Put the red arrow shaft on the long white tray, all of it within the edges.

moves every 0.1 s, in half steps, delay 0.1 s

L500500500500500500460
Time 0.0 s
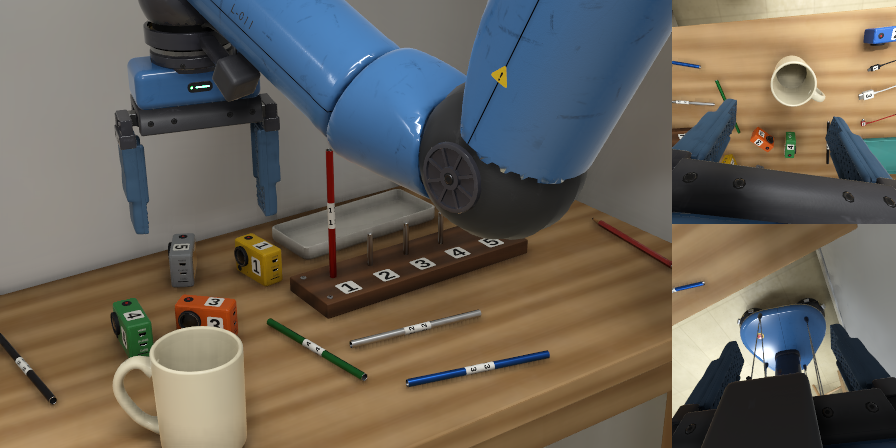C525 R588603489500600500595500531094e636568430 L470596459500600500405500469094e523563405

L508502514506500503460
L520504536515498508460
L532510558524496511500
L542516573531494512460
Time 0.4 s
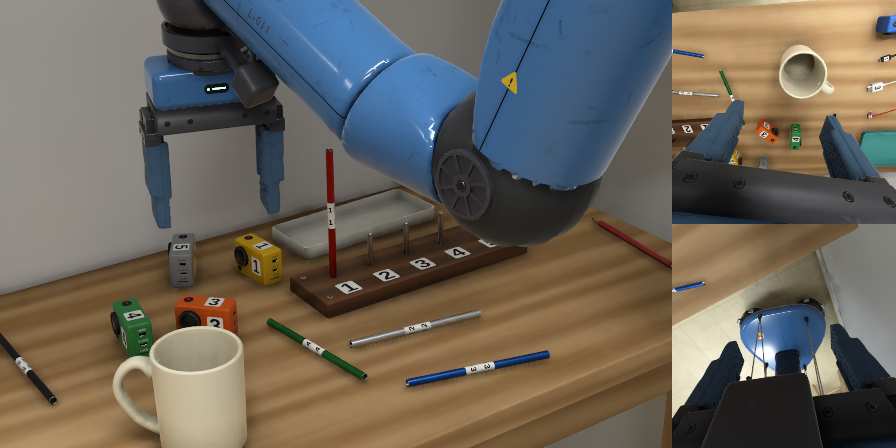C525 R588603489500600500595500531094e636568430 L473597464496600508405499468073e525564404

L550524582535494514500
L554530586536494515500
L553534588536494515500
L551538586535496514500
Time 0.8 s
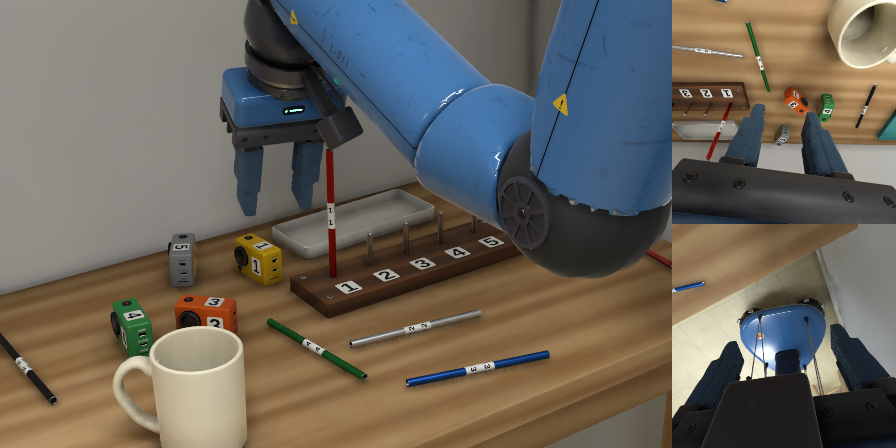C525 R588603489500600500595500531094e636568430 L485604485483592535407498462040e536568398

L550540582535496514500
L547542579536494515500
L540542575535494517500
L533542570535494517500
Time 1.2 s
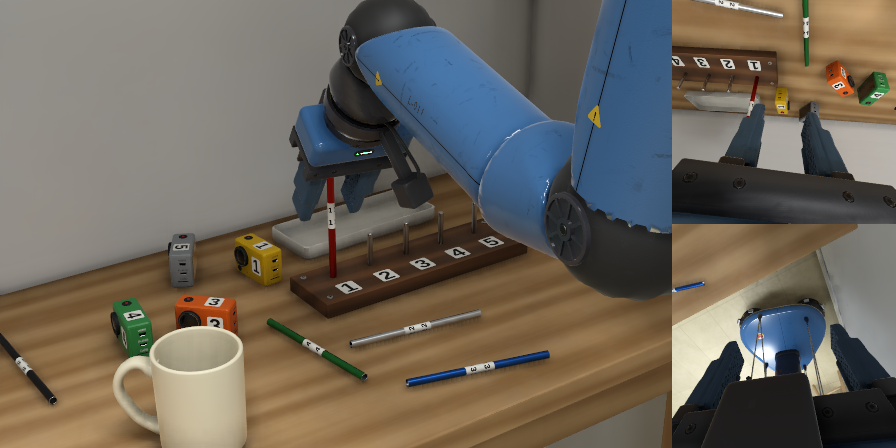C525 R588603489500600500595500531094e636568430 L495614503472578556409497458040e541569396

L525540567536494515500
L515540560536494515500
L506532550534496515500
L499524537528498512500
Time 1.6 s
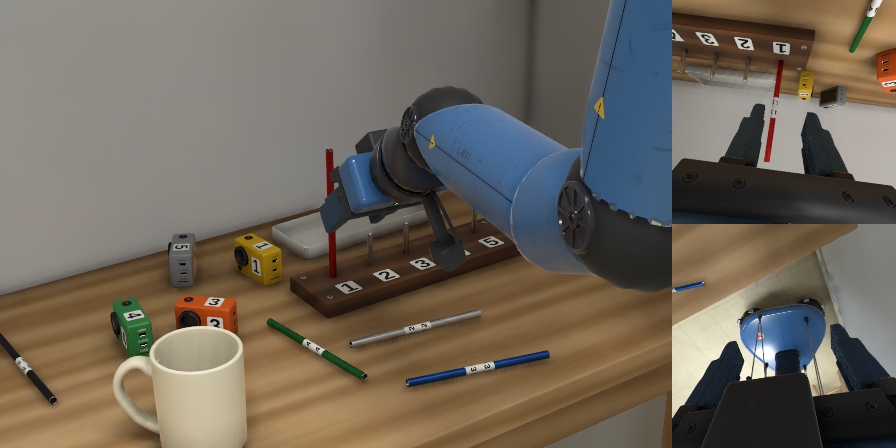C525 R588603489500600500595500531094e636568430 L499622516461557572412499453040e543568399

L498516521518498508500
hold
hold
hold
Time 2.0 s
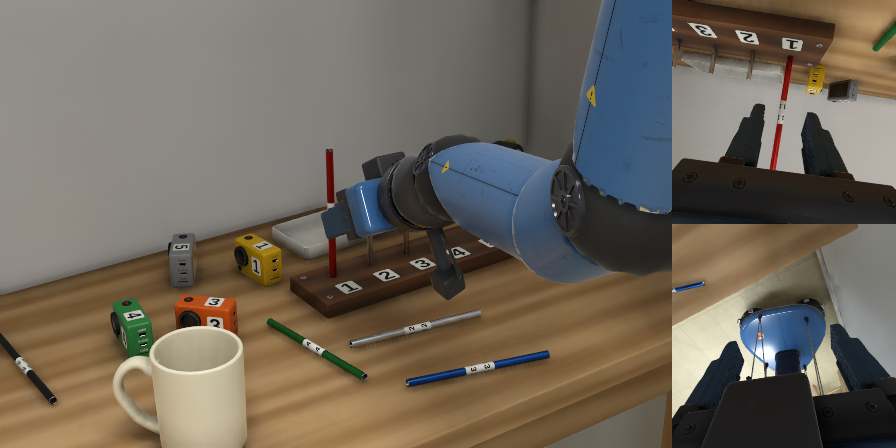C525 R588603489500600500595500531094e636568430 L499624519459550576412500453040e542568401

hold
L494506511500500500482
L487510524
L485508531
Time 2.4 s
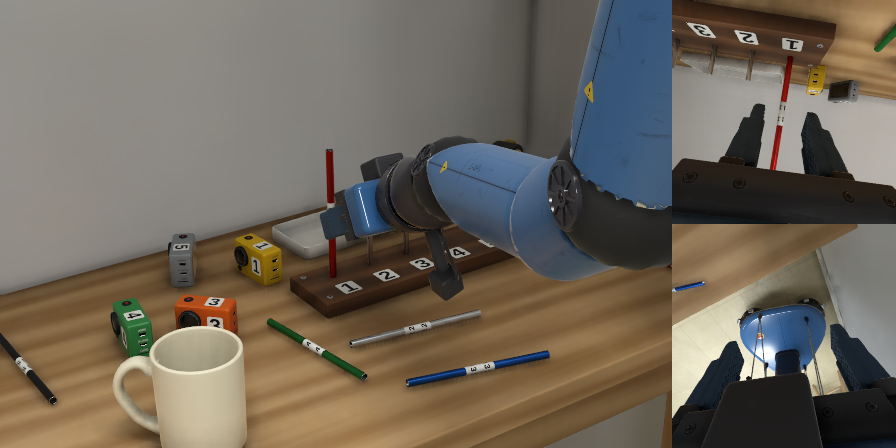C525 R588603489500600500595500531094e636568430 L498625520459550576412500453040e542567402

L485504531
L485502525500502500500
L488500519
hold
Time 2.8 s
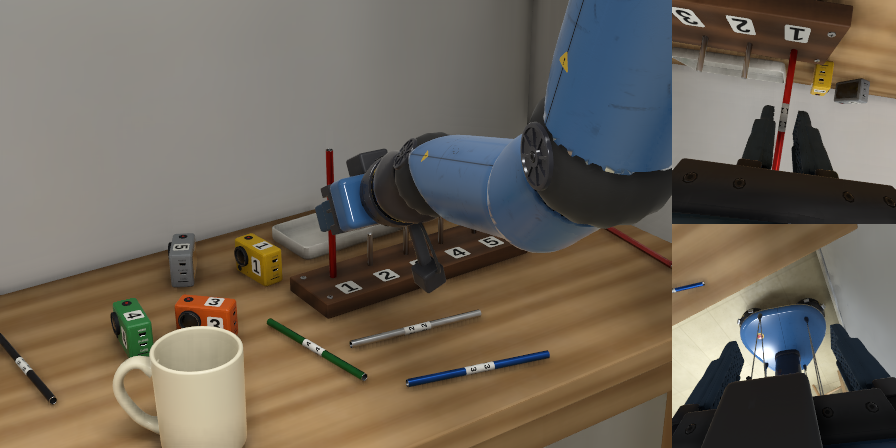C525 R588603490500600500595500531094e636568430 L494626527460550577412500453022e539564412

L500498503
hold
L500498500500500500478
hold
hold
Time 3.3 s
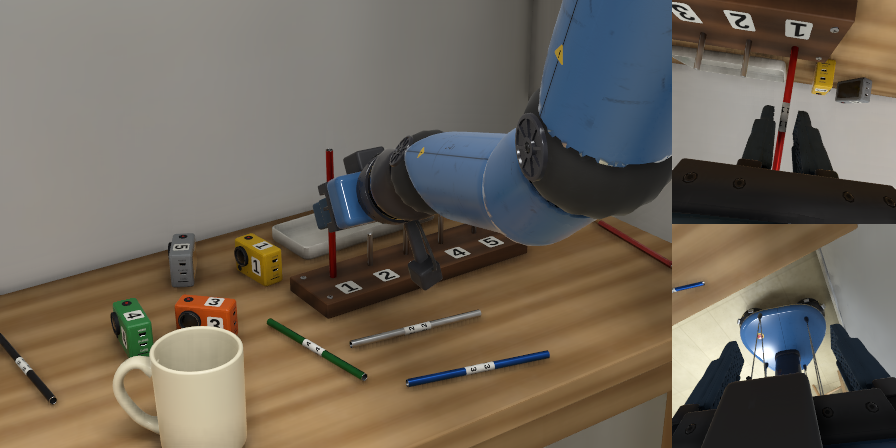C525 R588603489500600500595500531094e636568430 L494626527460550577412500453022e538564412

hold
hold
hold
hold
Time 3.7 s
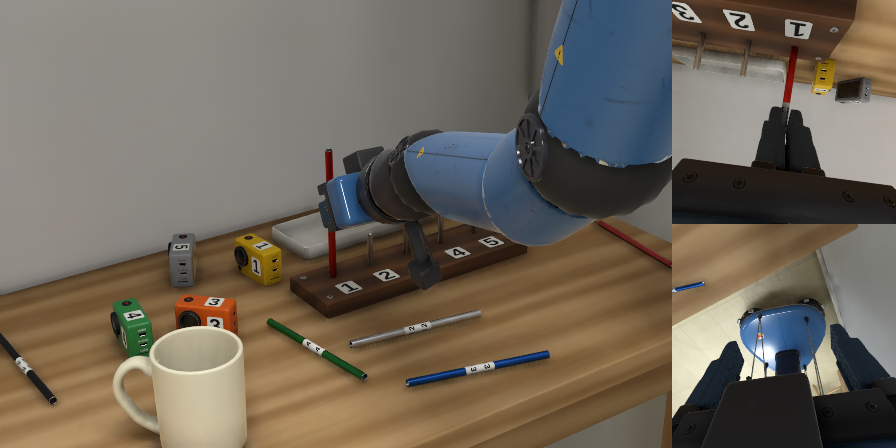C525 R588603489500600500595500531094e636568430 L494626527460550577412500453007e538564412

hold
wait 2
L500484500
L500466500
L500454500
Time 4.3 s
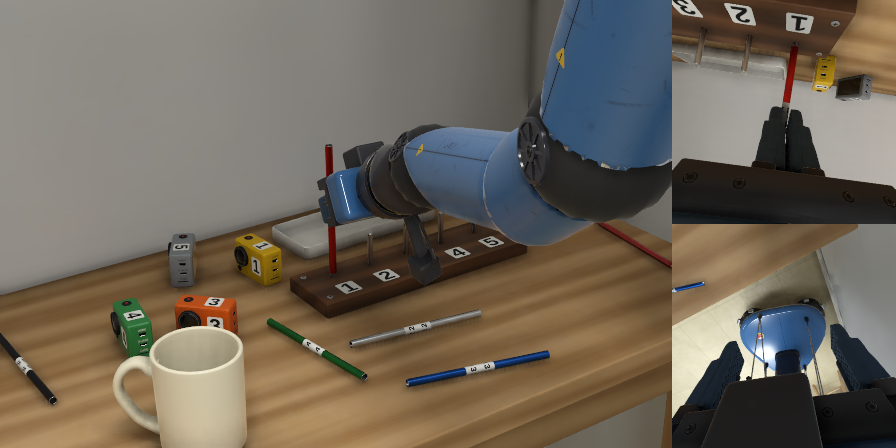C525 R588603490500600500595500531094e636568430 L494622528460550577412500453007e539564411

L501448499501498499500
L501454499500494492500
L500468497498488486500
L500480497498482480500
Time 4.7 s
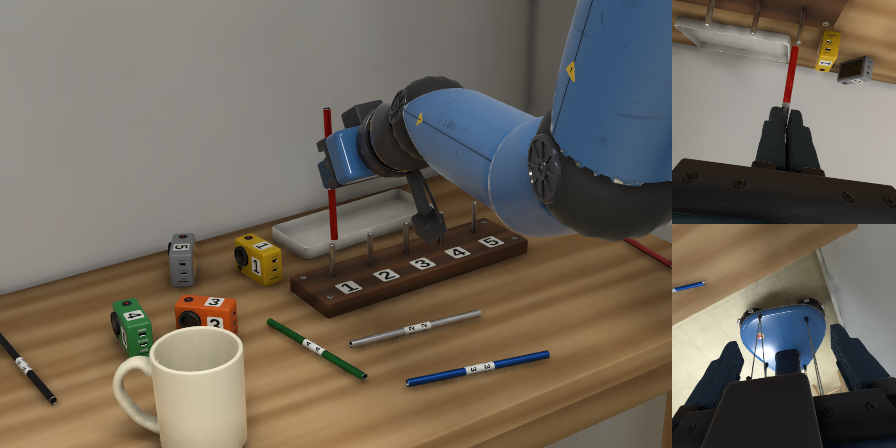C525 R588603489500600500595500531094e636568430 L494613527459552575413504450007e540565408

L502488496498478474500
L504492493498476472500
L507492493498476472500
L509492492497476470500
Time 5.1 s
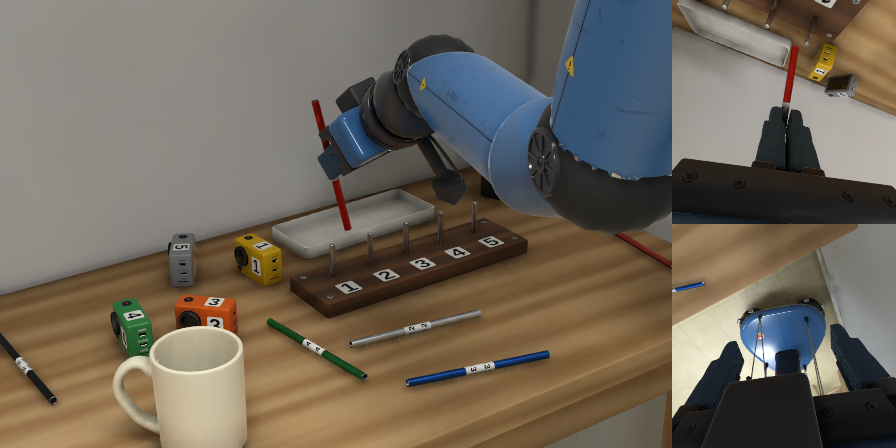C525 R588603490500600500595500531094e636568430 L495611526459563566427521435007e540565410

L510492490497476470500
L512494489498476472500
L514496489497476473500
L514498489495478472500
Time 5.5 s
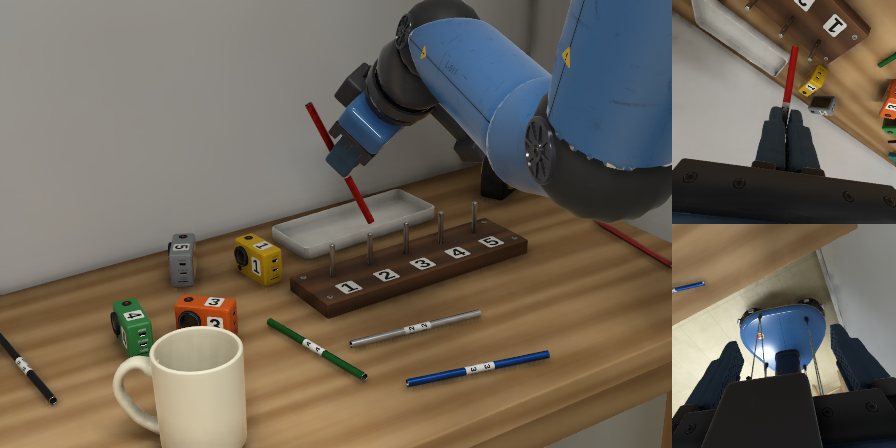C525 R588603489500600500595500531094e636568430 L497610524462572558444532424007e540564412

L514498489497478470500
L515498486498476472500
L515500486498476472500
L517500486498476472500
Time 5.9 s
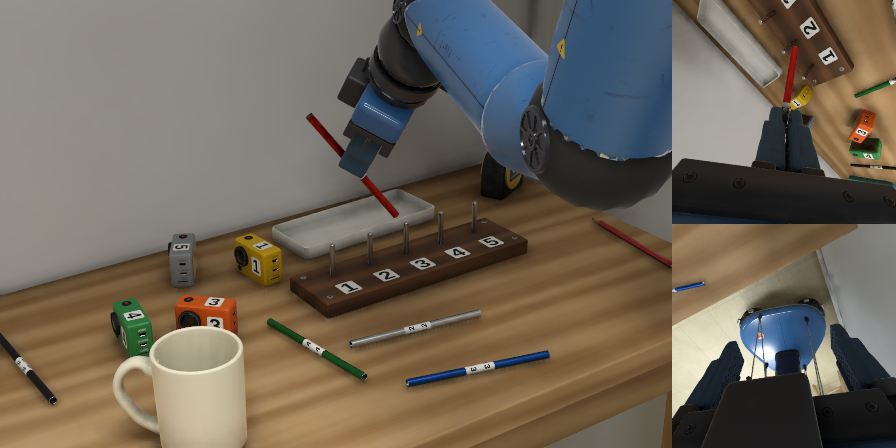C525 R588603489500600500595500531094e636568430 L501609521469581550467540415007e539563414

L519500488497476473500
L519502488495476472500
L519502488497478470500
L519504488498478472500
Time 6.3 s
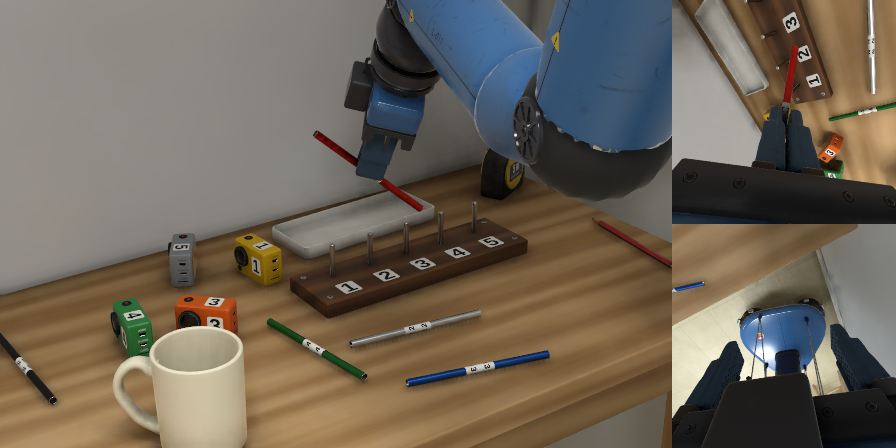C525 R588603489500600500595500531094e636568430 L505610518480588542495542409007e538562416

L519504488498476472500
L519506488497476470500
L519506488497476470500
L519506488498476472500
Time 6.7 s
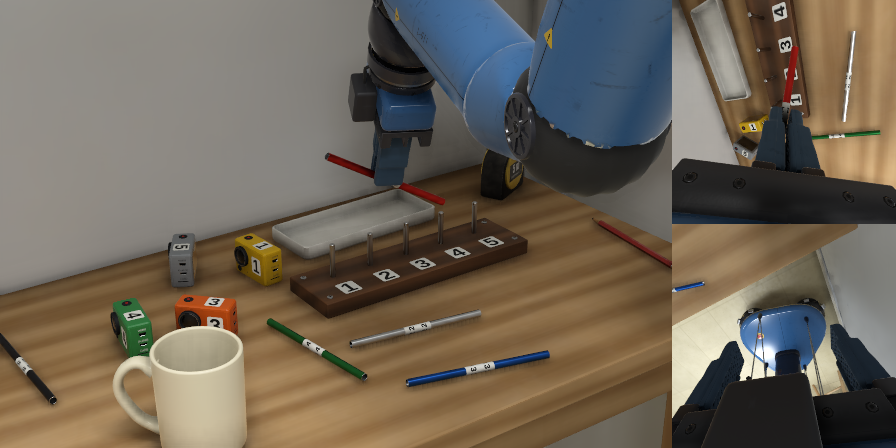C525 R588603489500600500595500531094e636568430 L509611515493592538521538410007e537561417

L519506491498478472500
L517506489498478472500
L516506491498476472500
L514508492497476470500
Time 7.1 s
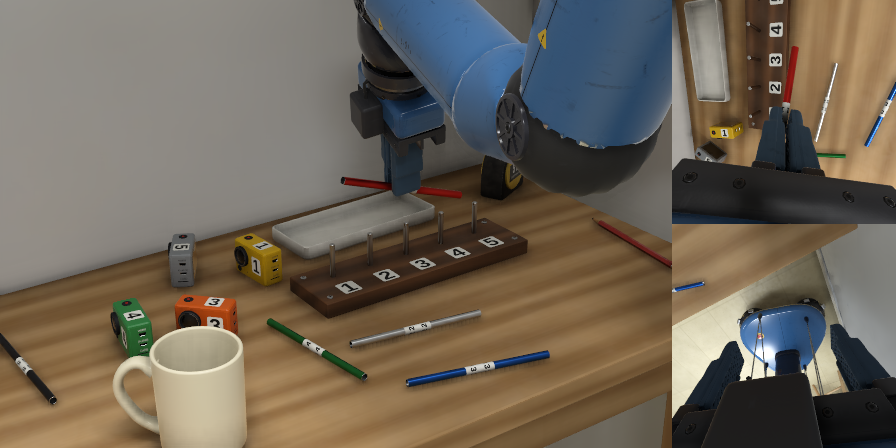C525 R588603489500600500595500531094e636568430 L513613513507593536545530416007e535561416

L513508493497478470500
L511506495498478472500
L513506496497476473500
L511506495497476473500
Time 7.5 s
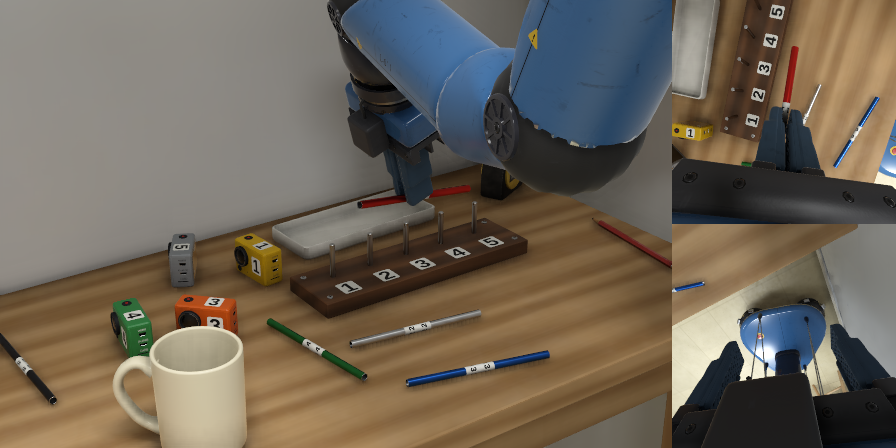C525 R588603489500600500595500531094e636568430 L516614512521591536564515425007e533561416

L509504497498478472500
L507504499499480476500
L503500500499484482500
L501500499499492490500
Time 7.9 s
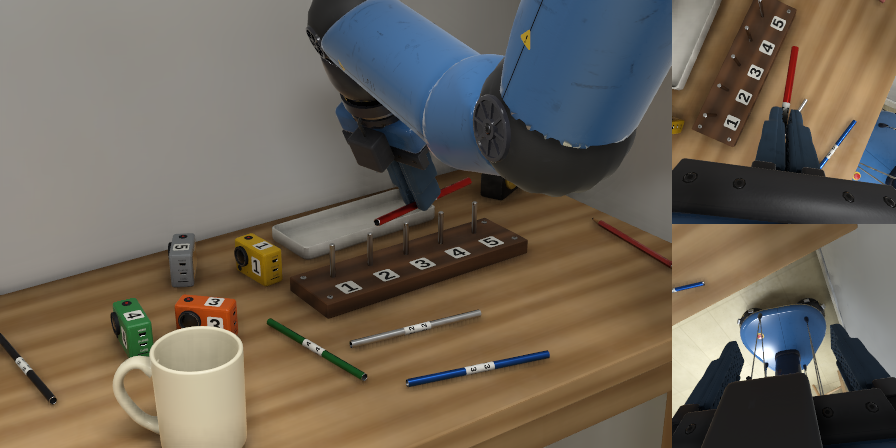C525 R588603489500600500595500531094e636568430 L518615511531587539577501436007e532561416

L500500500500498497500
hold
hold
hold
B503503498
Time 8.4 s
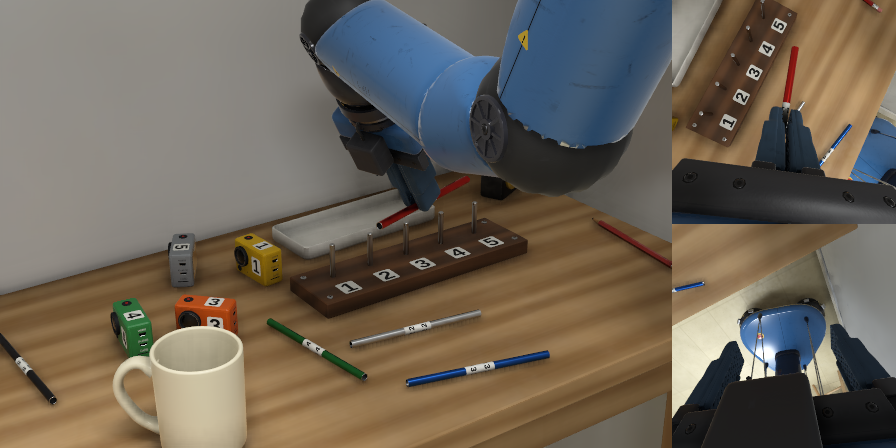C525 R588603489500600500595500531094e636568430 L518615511532586539577500436007e532561416

B507507494
B512512491
B518516487
L497504503499500499500 B523521484
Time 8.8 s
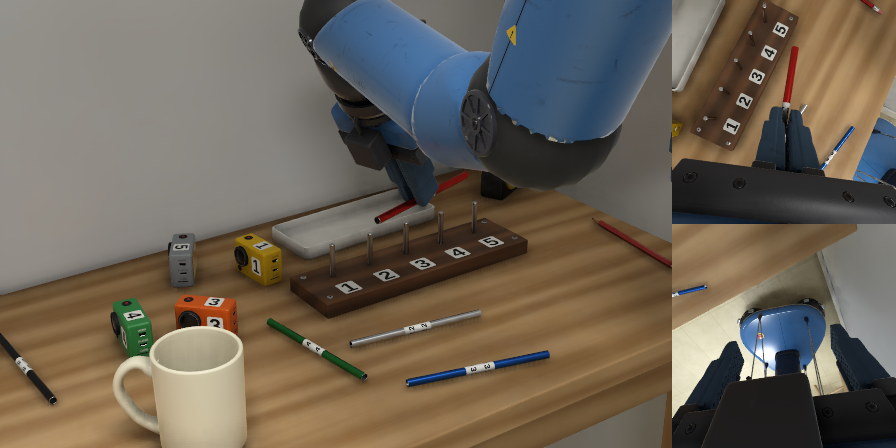C525 R586603492500600500596500529094e631568433 L516615515532586539576501435007e527561421

B526524481
L497502503 B529527478
B532529476
B533531475
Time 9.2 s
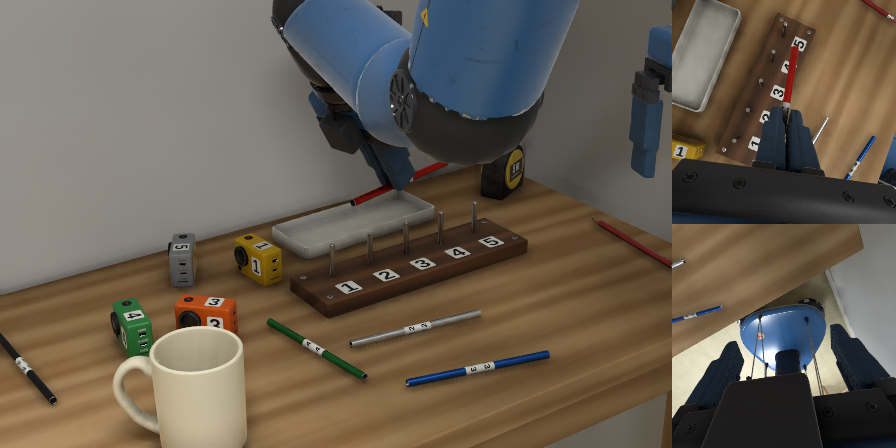C525 R579603502500600500597500523094e620568440 L510615529535586536572500430007e515561435

B534531474
B534532474
B534531475
B532530476
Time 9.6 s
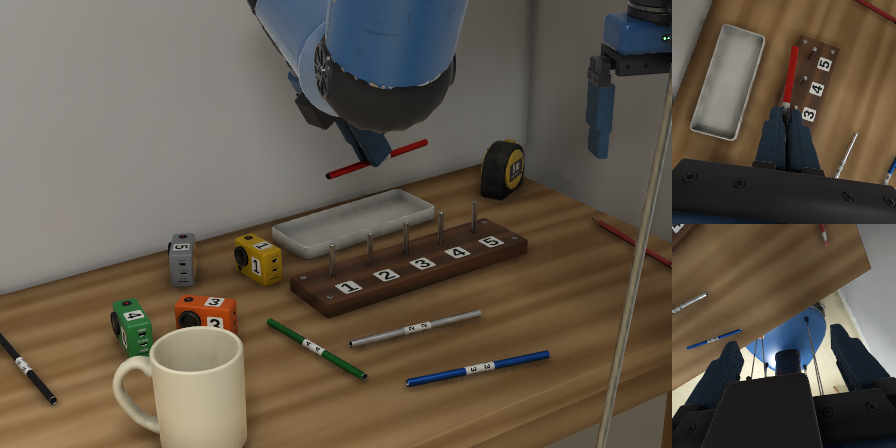C525 R571603514500600500599500515094e607568448 L505615547538586533566500425007e502561452

L501498499 B530527478
B527525480
B523521483
R503498497 B518517486
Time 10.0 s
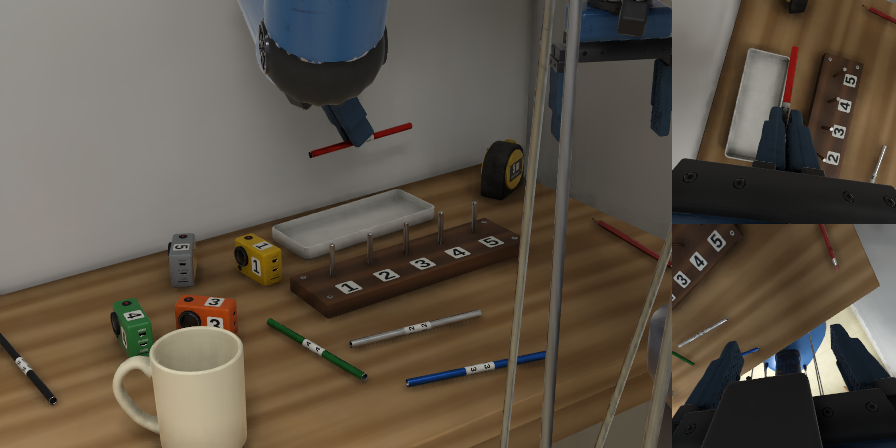C525 R565603525500600500600500509094e597568457 L501616562540586530561500420007e492561467

B514513490
B509509493
hold
hold
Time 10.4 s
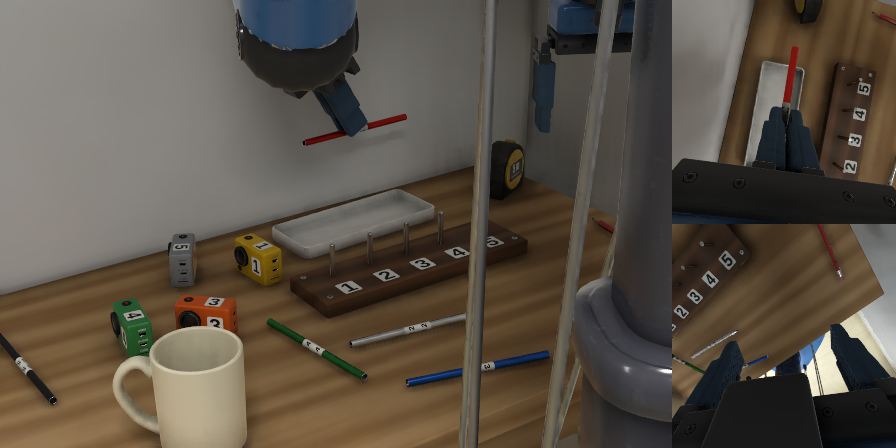C525 R562603529500600500600500506094e594568459 L500616568541586529558500419007e490561472

hold
hold
hold
hold
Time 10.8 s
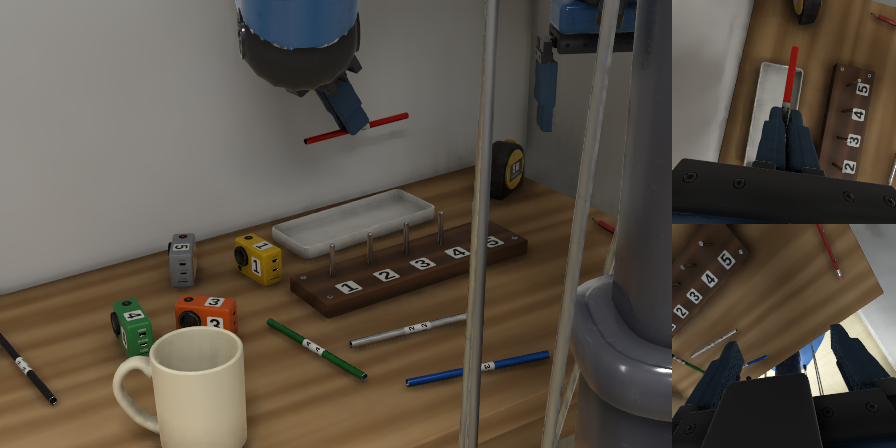C525 R563603529500600500600500506094e594568459 L501615568541586529558500419007e490561472

L493528504
L490552504501500499500
L494564503
L496566501
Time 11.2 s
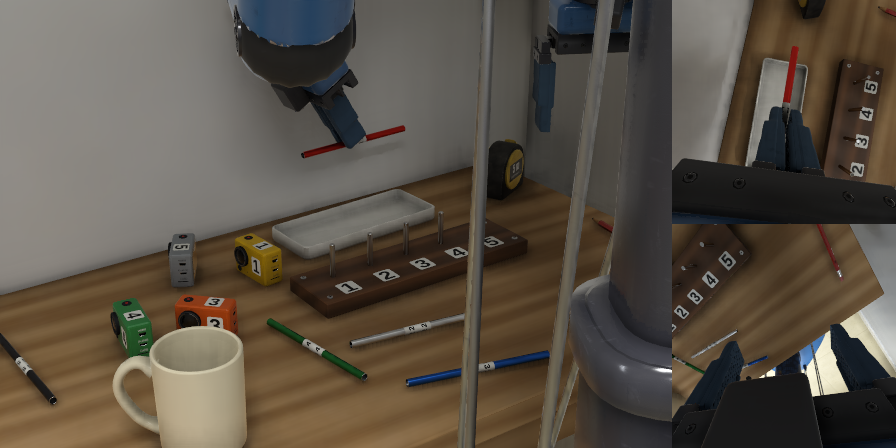C525 R563603529500600500600500506094e594568459 L499621569542586529558499419007e489560473

L497568500
L497570500
L499566501
L499558501
